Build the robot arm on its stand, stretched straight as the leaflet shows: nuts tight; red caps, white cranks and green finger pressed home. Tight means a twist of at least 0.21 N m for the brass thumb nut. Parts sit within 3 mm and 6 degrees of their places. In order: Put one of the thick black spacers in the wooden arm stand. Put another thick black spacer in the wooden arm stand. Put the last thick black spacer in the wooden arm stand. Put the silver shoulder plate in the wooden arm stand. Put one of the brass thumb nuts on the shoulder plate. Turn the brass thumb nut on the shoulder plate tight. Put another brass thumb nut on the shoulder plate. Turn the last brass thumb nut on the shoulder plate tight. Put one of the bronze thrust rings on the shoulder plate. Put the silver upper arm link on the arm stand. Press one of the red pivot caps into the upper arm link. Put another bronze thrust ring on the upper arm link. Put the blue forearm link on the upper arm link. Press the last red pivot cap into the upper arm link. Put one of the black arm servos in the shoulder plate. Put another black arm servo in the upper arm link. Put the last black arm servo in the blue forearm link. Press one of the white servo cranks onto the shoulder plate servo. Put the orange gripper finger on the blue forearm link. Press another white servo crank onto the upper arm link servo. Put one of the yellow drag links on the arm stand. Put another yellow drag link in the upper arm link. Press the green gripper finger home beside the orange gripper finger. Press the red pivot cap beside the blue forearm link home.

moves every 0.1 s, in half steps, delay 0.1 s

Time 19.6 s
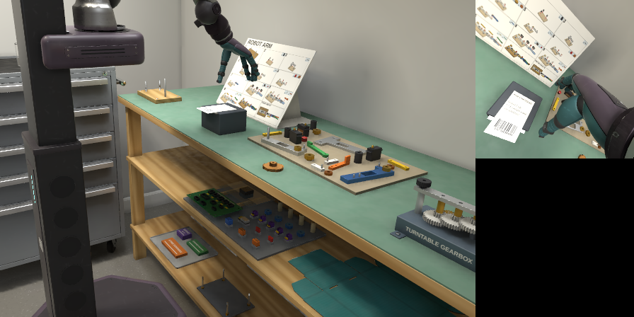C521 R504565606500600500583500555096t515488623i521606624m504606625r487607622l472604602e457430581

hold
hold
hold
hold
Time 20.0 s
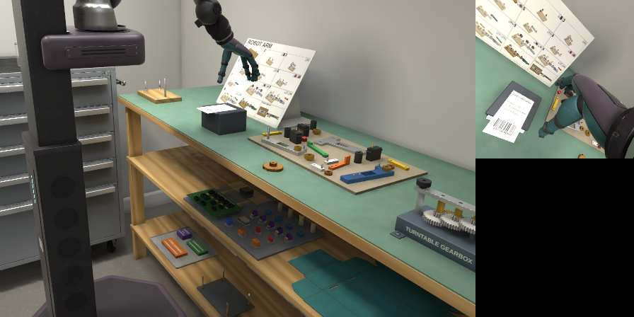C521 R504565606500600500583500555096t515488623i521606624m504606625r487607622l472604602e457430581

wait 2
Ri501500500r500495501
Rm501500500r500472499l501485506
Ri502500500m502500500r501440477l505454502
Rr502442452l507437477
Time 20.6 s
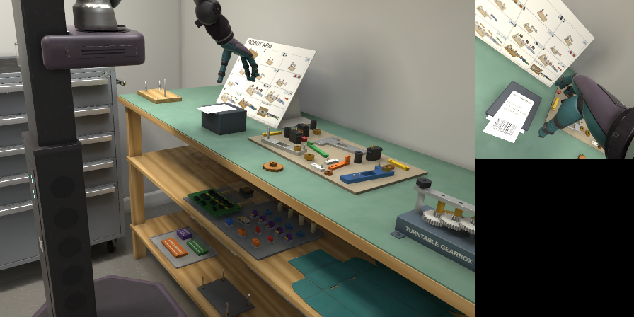C521 R504565606500600500583500555096t515488623i522605624m504606625r487587622l473595607e457430581

Rr505467448l506453454
Rr502492472l504483460
Rr500500489l500499479
Rl501500496
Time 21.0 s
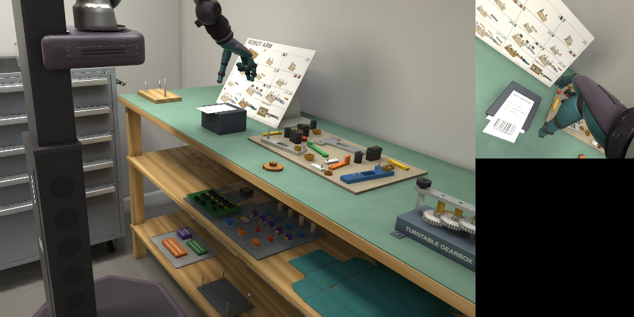C521 R504565606500600500583500555096t515488623i523606624m506606625r490540570l478539565e457430581

R505498495500504500500t500509501i500488501m500491500r500501496l501500496
R521498491500512500500t500512501i500485501m500488500r500500498
R543500487500524500500t500513501i501487500m500488500
R562500483500534500500t500512500i501489500m500488500
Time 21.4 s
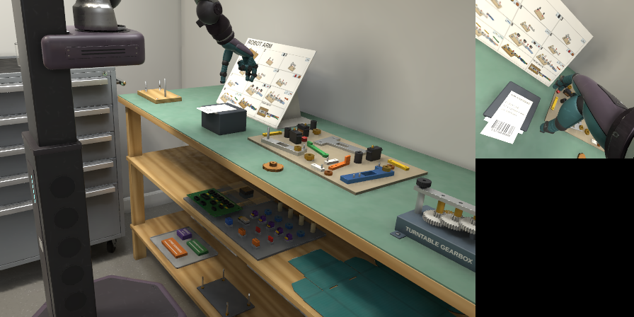C521 R506565605500600500585500552082t515498624i523592625m506597625r490540566l479539560e457430581

R574500477500542500500t500513500i500488500m500488500
R580498474500546500500t500512500i500488500m500488500
R582498474500548498500t500512500i500488500m500488500
R582498474500548498500t500511500i500488500m500488500
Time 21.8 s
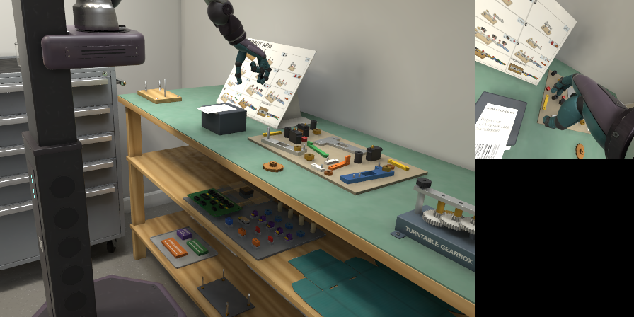C521 R518566602499600500595501531053t515512624i524578625m506582625r490540566l479539559e458433585

R582498476500548498500t500509500i500495500m501488500
R584498476500548498500t500508500i500495500m501495500
R584500476500546498500t500503500m500496500
R584504476500546498500t500503500
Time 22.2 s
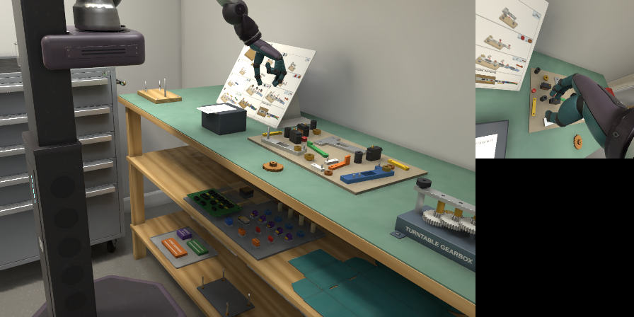C521 R531566598500600500600500505031t515523624i524569626m507570625r490540566l479539559e458438594

R580520476500546500500t500506499i499496499m500495499
R574548479500542500500t500502500i499500500m500499500
R560580481500534500500i500501500
R539608487500522498500
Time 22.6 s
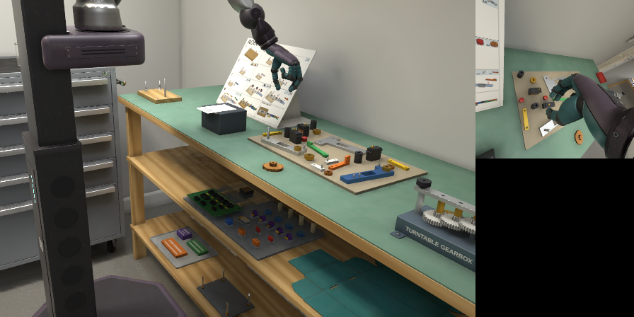C521 R544570595499600500598501480025t515527624i523567625m506567625r490540566l479539559e461448604

R519618492500512498500
R505610493
R500584496
R498550496
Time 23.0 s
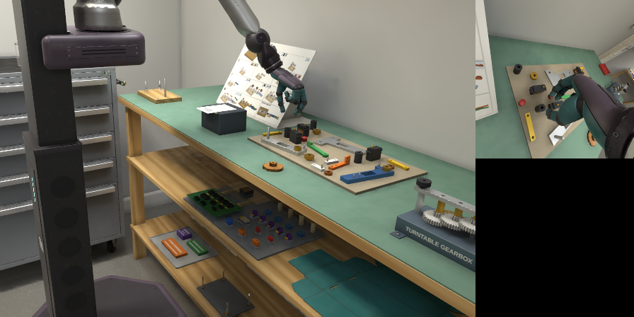C521 R548588594500600500596500473026t515526624i524568625m506568625r490540566l479539559e468465611

hold
hold
hold
R500500498
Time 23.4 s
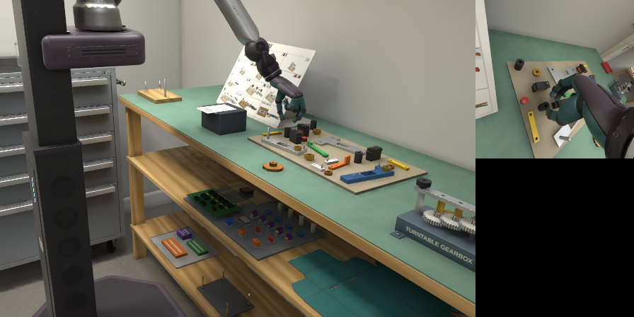C521 R548593594500600500596500473026t515526624i524568625m506568625r490540566l479539559e470470612

hold
hold
hold
R500498496
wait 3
R500514498
R500528498
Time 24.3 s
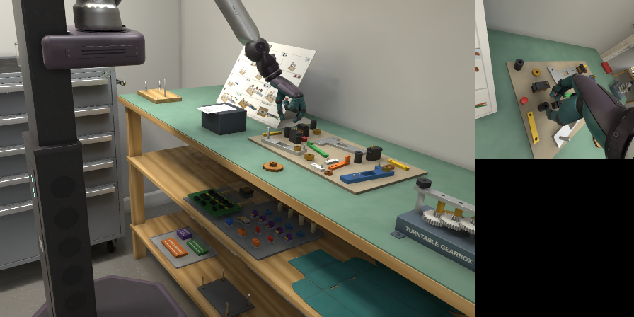C521 R548593593500600500596500473026t515526624i524568625m506568625r490540566l479539559e470470612

R500538498
R498538498
R498536496
R498532496
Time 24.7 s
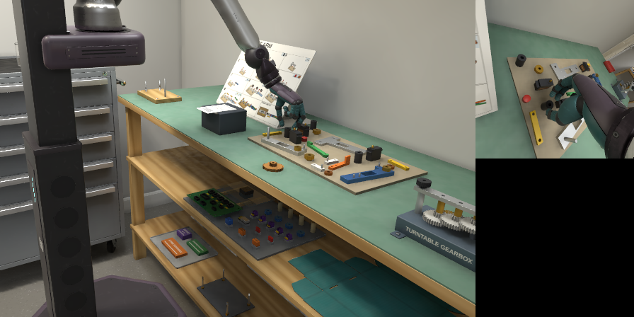C521 R548599593500600500596500473026t515526624i524568625m506568625r490540566l479539559e472474613

R500524496
hold
hold
hold
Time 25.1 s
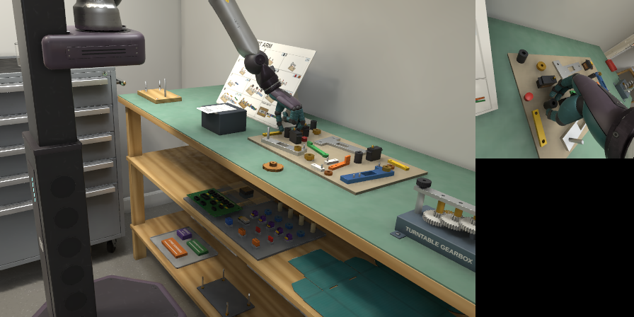C521 R548603593500600500596500473026t515526624i524568625m506568625r490540566l479539559e473478613

hold
Rt500505500i500495500m500495500
hold
Rt500505500i500495500m500495500
Rt500504500i500495500m500495500
Rt500500499i500497500m500495500
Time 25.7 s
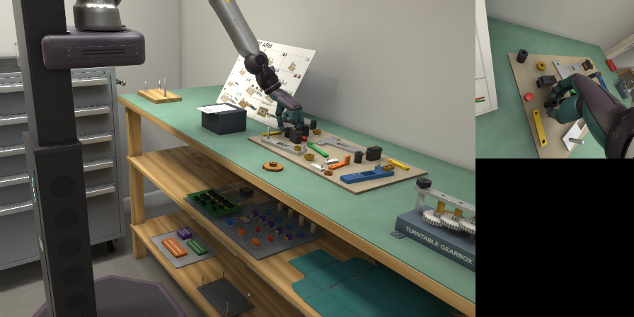C521 R548603593500600500596500473018t515531625i524564625m506563625r490540566l479539559e473478613

Ri500500499m500494500
Rt500505499i500498499m500499499
Rt501511498i499496499m500499498r500500498l500501498
Rt501510498r500500497l500500497
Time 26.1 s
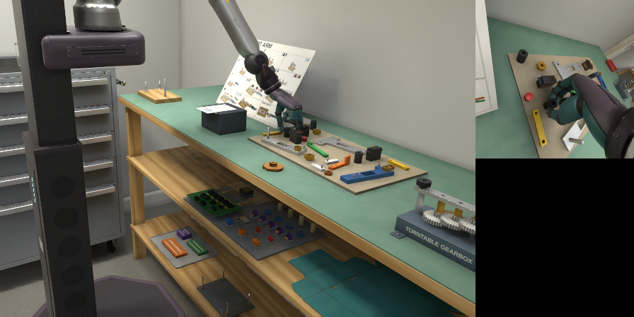C521 R548603593500600500596500473016t515529624i524562625m506559626r490540566l479539559e473478613

Rt501507499r500500497
Rm500497499r500500497l500500498
Rt501508498i499495499m500496499r500500497l501501498
Rr500500497l501501498
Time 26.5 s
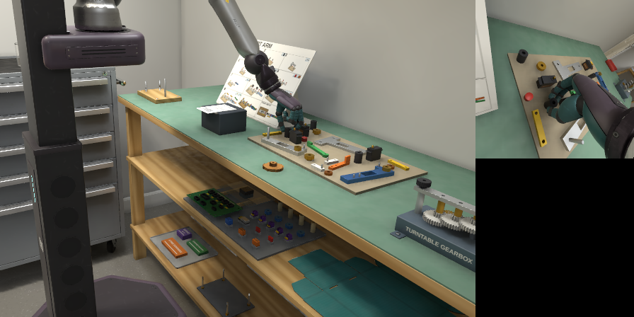C521 R548603593500600500596500473015t515532625i524562626m506561625r490540562l479539556e473478613

Rt501509497r500500497l501501498
Ri499494498l500500498
Rr500501498l500500498
R498496498
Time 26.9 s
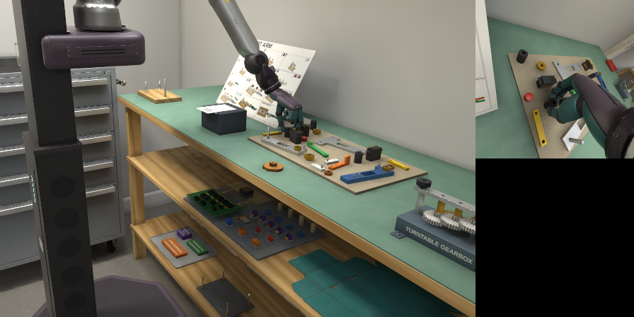C521 R548603593500600500596500473014t515532624i524562626m507560625r490540559l479540554e473478613

R498482498
R500462498r499501498l500501499
R500428498
R500396498t501510497l500501499
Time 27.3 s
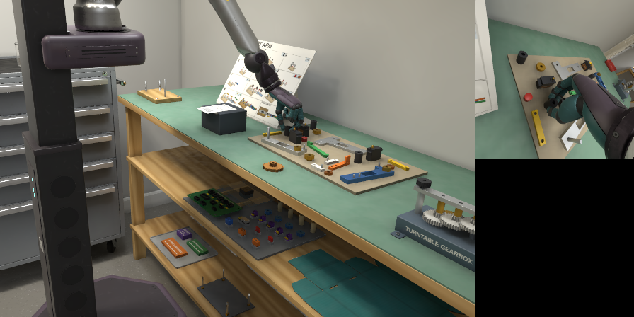C521 R548600593500600500596500473014t515532624i523562626m506560625r490541558l479540552e472476613

R494372503r500502499l500501499
R487364510500496502500
R467372528500490502500t501510497i499493498m499496498
R443392549502482502500t501511497m499495498
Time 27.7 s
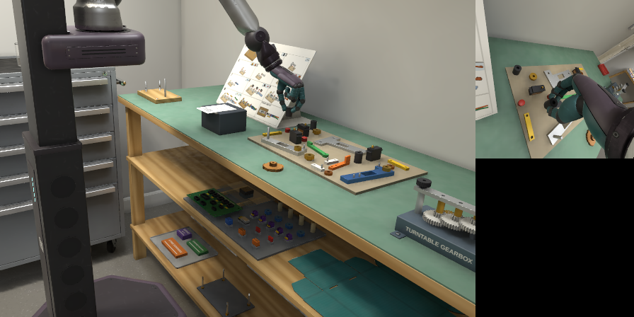C521 R547582594500600500596500473014t515532624i523562626m506560625r490543556l478542551e466462611

R420424572502476500500
R406456588500470500500m500496498
R397480597500468500500
R393492599500466500500
